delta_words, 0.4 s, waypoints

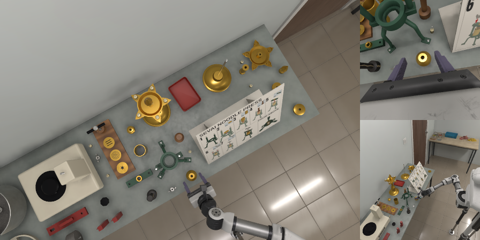R 57 1189 -155, -35 75 56, 87 4 49, 72. Base. Camera 2056, 0 99 10, 100 0 0

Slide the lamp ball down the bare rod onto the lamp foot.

R right 5 down 4 away 2 tipaway 0
